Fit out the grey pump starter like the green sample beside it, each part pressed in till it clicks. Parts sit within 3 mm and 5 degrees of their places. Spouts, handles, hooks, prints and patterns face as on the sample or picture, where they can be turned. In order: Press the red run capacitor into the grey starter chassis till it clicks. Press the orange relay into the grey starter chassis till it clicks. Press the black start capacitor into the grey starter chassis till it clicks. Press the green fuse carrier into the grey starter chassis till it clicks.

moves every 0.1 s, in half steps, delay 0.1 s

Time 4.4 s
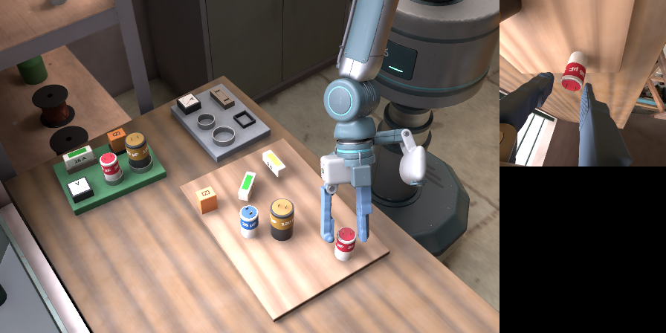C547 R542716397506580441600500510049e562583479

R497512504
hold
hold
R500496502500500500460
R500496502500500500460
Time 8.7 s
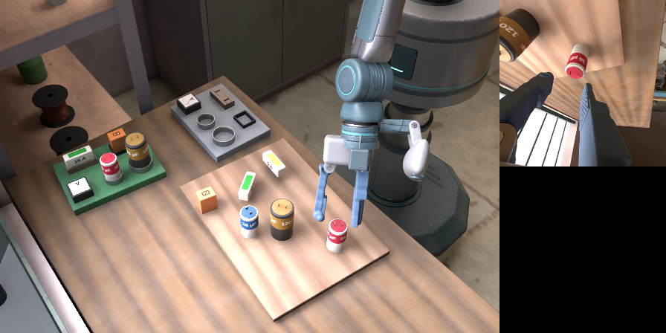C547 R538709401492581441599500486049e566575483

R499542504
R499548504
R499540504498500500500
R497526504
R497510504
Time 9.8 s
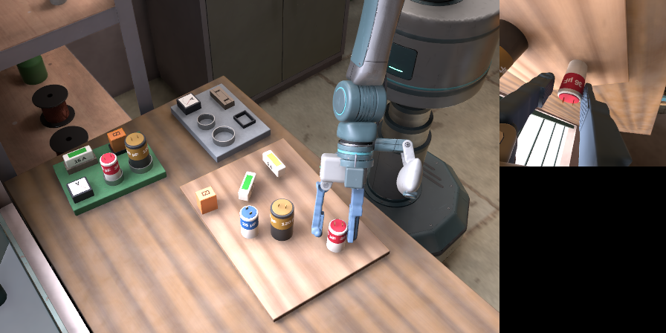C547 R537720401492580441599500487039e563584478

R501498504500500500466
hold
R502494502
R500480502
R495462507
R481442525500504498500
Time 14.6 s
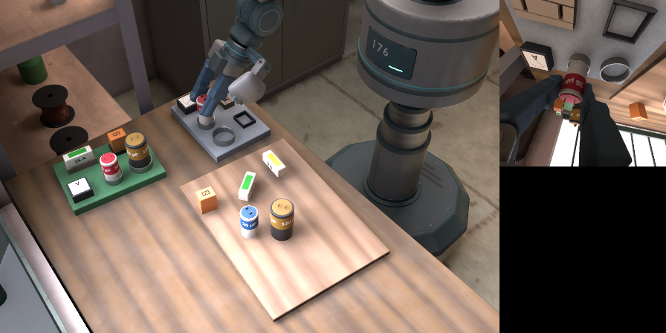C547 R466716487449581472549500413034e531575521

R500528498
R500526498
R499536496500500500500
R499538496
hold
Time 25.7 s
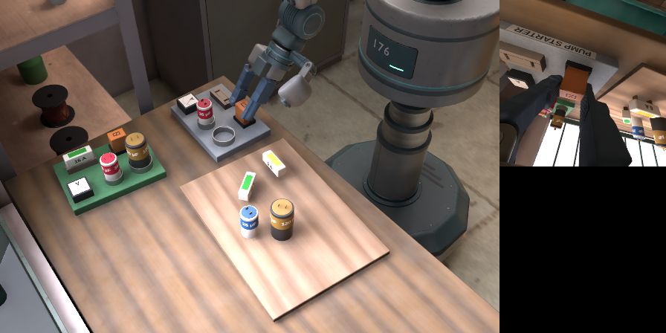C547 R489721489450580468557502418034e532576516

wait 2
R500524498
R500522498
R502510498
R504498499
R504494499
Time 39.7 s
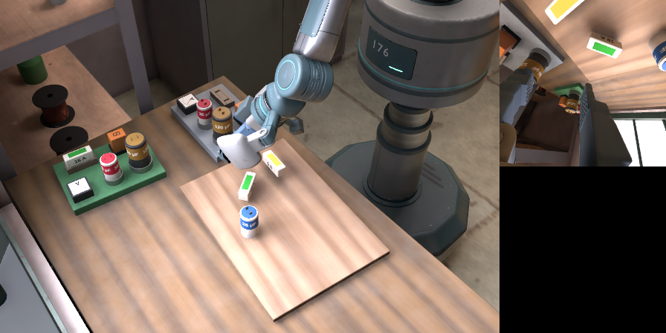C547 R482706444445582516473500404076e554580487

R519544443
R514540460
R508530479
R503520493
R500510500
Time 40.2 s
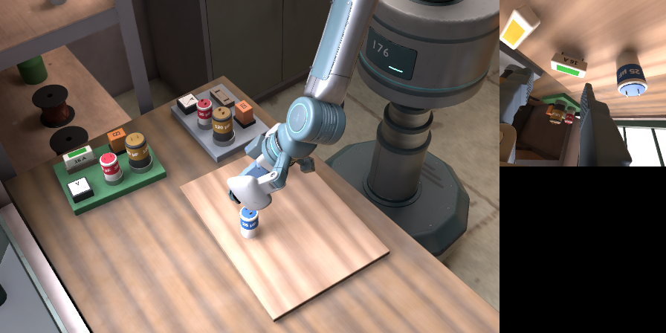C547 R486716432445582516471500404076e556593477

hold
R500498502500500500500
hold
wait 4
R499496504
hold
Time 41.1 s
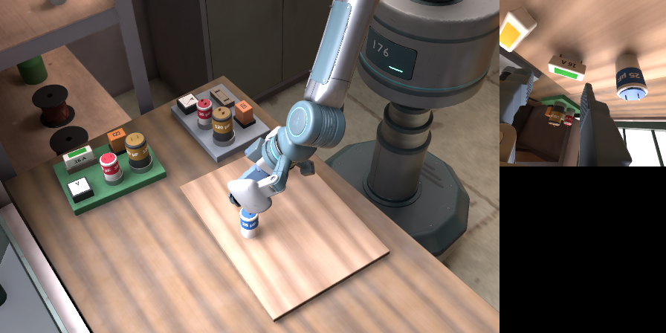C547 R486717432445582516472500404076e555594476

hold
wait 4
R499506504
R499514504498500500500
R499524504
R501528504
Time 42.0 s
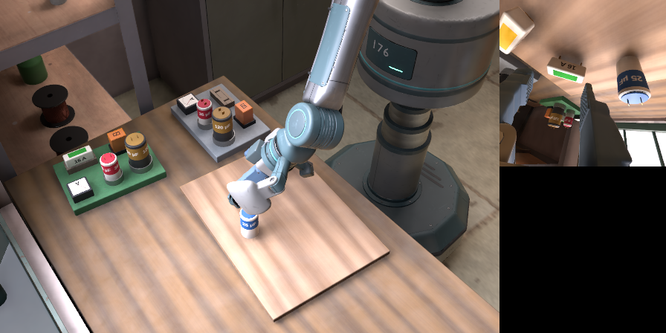C547 R486719432445582516471500404076e555595476

R503524507
R503514507
R503506507
hold
hold
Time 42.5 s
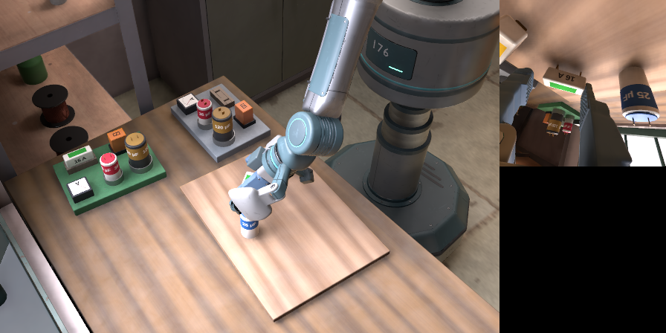C547 R486724433445582516472499404076e554598475

R500496502500500500460
R500496502500500500460
R499498504500500500460
R501498504500500500460
R501496504500500500490
R500482502500500500490
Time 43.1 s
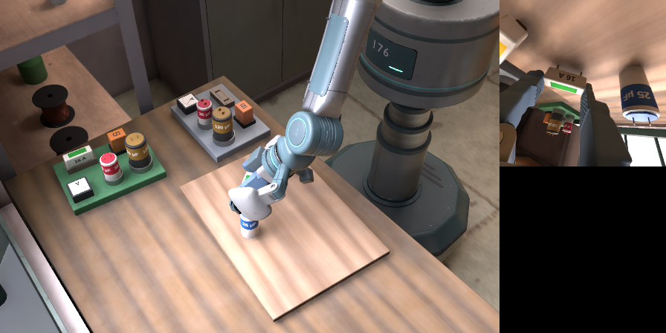C547 R486724433445582516472500404062e554598475

R500464502500500500490
R498434510500496500500
R498414520500492500500
R496406542500484500500
R492414562500476500500
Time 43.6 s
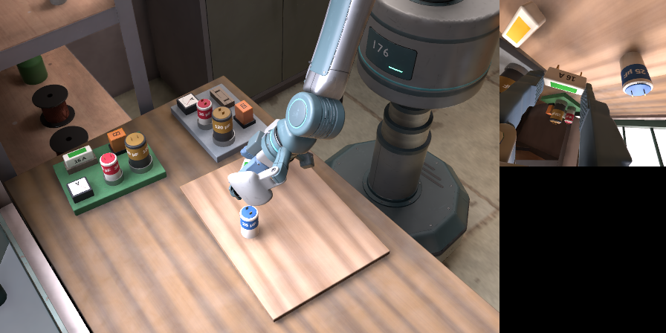C547 R486713434445582514475499403062e556588479

R490430584500470500500
R488446595500466500500
R489464602500464500500
R489476604500464500500
R490488596502468498500
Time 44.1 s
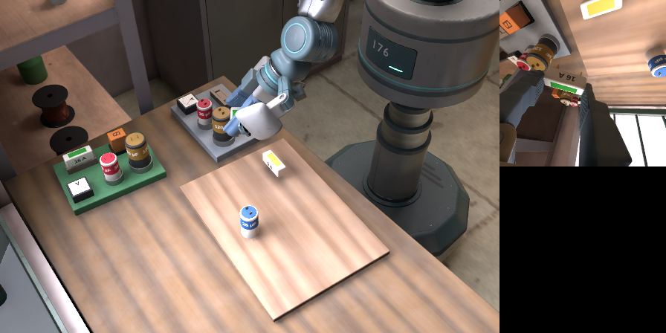C547 R483697452442582499499499400062e556566499

R492496586502472498500
R494502574502474500500
R495504568500476500500
R496508564500478500500
R496514564500478500500
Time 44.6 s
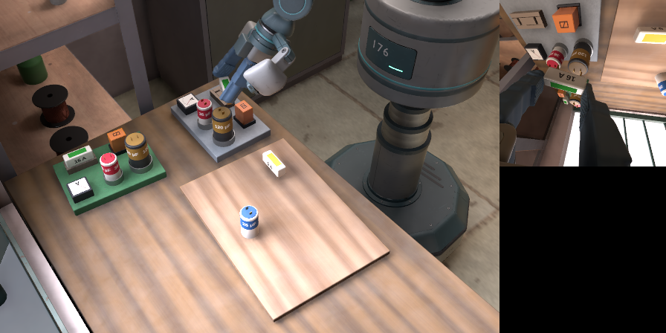C547 R480696477446582483528499404062e552559515

R496520566500474502500
R497526571500472500500
R496540575500472500500
R496554573500474500500
R498560555500482500500
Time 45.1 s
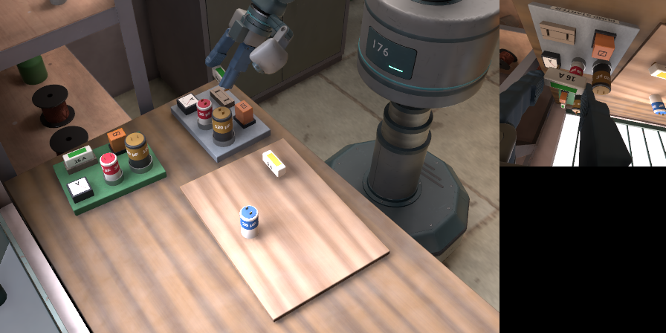C547 R479703496450582471549499413062e542561528

R500556535500490500500
R501542516
R503528507
R504512501
hold
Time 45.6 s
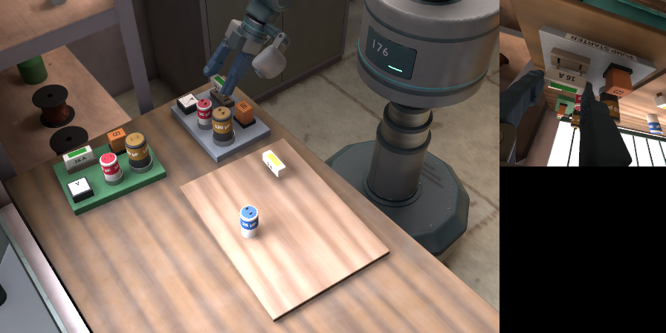C547 R478716504453582467557499418062e530571533

hold
hold
R502496500500498500500
hold
hold
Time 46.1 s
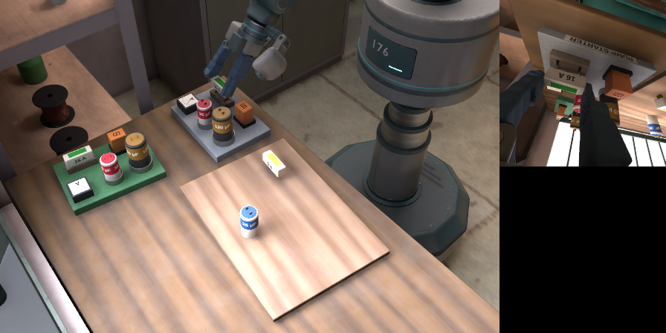C547 R478717504454582467558499418062e529571533

hold
hold
hold
R502498498
R505498497
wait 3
R501498504502500502500
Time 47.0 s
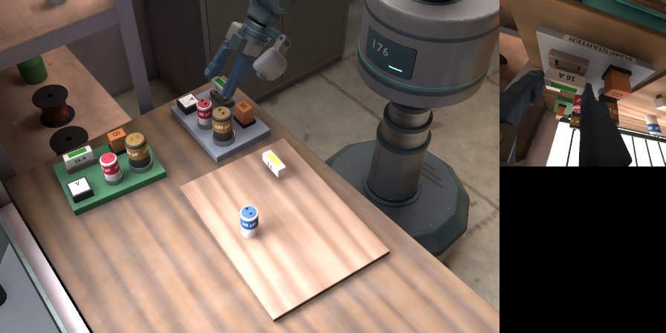C547 R478717504454582466558499418062e529571533

R500500508504500503500
hold
R502500502
R502504500
R502508500
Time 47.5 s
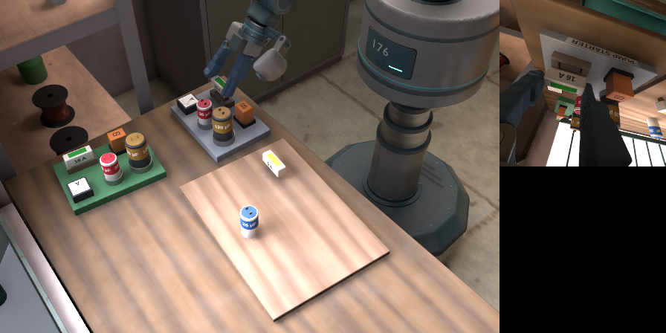C547 R478718505453582468558501418062e529572533

R502512500
R502516500
R504522499
R502526498
R501530496
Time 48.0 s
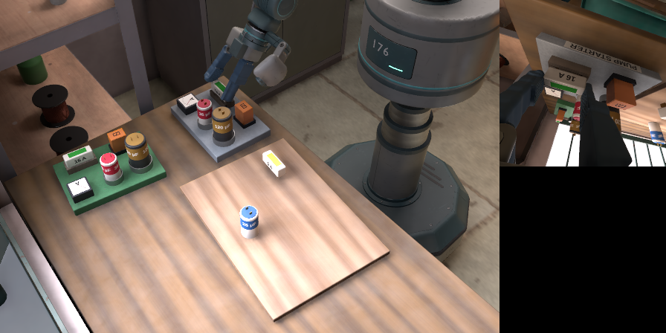C547 R478721505452582468558502418062e527575532

R501530496
R501532496
R501530496497500495500
hold
hold
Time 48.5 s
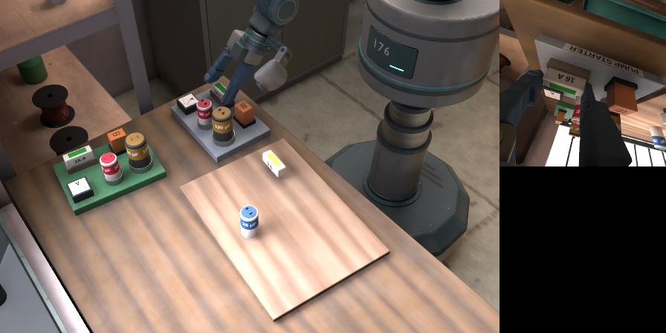C547 R478723505451582470557504418063e526577530

R503510496
R505496497
R505494497
hold
hold
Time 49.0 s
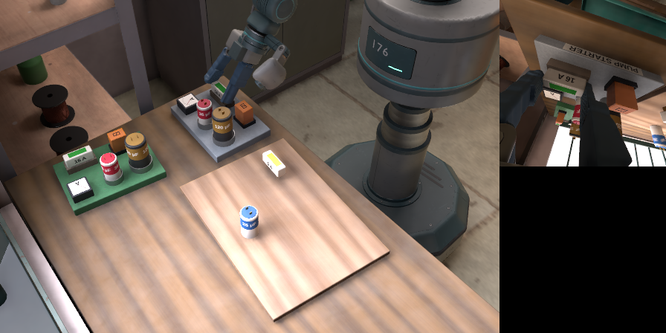C547 R478722505453583469557502418063e526576531

R505498497496500499510
R505500497
R507498493
R508494491
R505480495
R506462499
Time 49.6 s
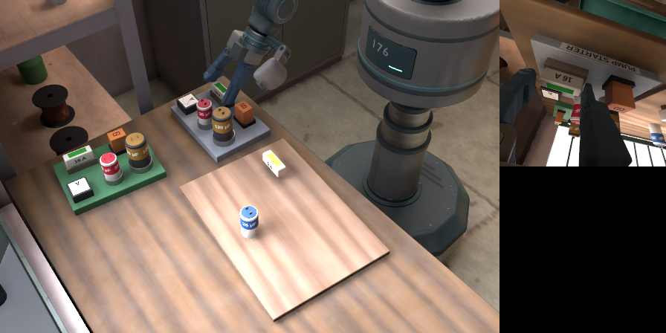C547 R478722504453582468557501418073e526576531

R517436507
R530416514
R547408523
R560416530
R561432532
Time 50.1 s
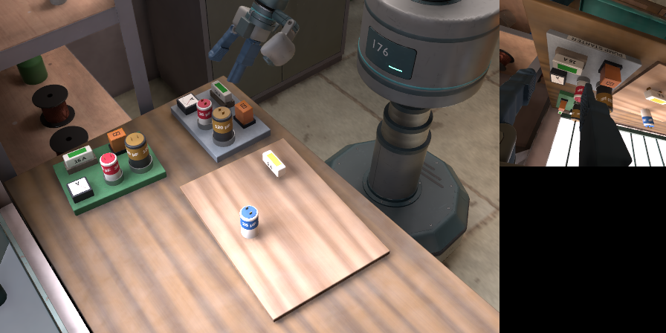C547 R482708506453582468557500418073e539561535

R554450528
R539468520
R526480513
R513490507
hold
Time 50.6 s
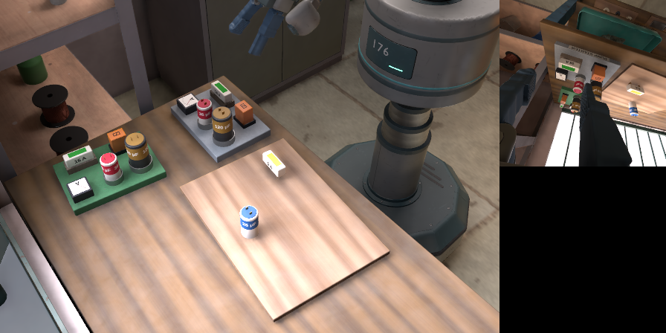C547 R496694513453582468557501418073e553550541

hold
hold
hold
hold
hold
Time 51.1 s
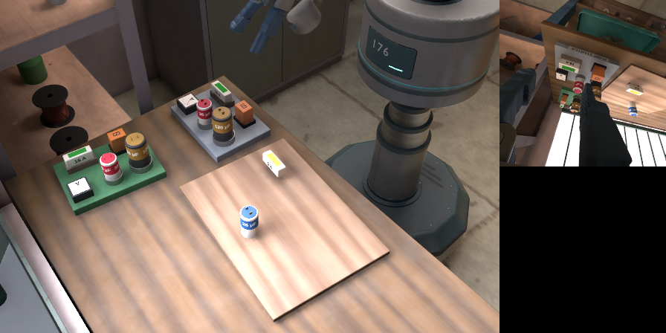C547 R496694514453582468557500418073e553550542

hold
hold
hold
hold
hold
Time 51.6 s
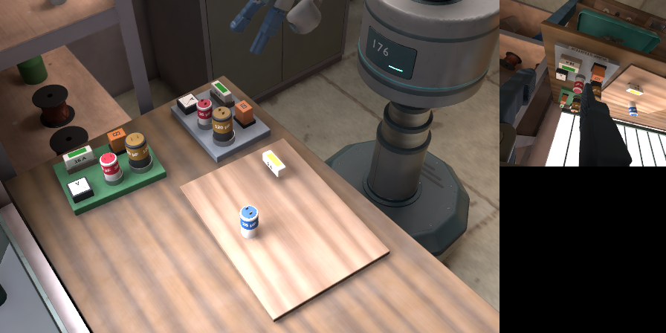C547 R496694514453582468557500418073e553550542

done
